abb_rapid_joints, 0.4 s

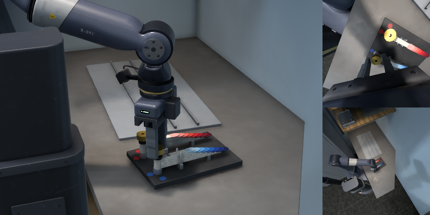R joints 113 -1 109 0 72 -163, -46 -253 855, 0 0 -100, 77 -64 0, 35. Torso joints 293. Base. Camera -954 25 1402, 86 -27 -43, -31 -95 -1
MoveAbsJ [112.5,-0.9,109.0,-0.2,71.9,-163.0], vmax, fine, tool0;
g_MoveTo 34.9;
Set_torso [292.8];
Set_base [0.0,0.0,0.0];

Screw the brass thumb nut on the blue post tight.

MoveAbsJ [112.5,-0.8,108.9,-0.2,71.9,-161.9], vmax, fine, tool0;
g_MoveTo 20.9;
Set_base [0.1,0.0,0.0];
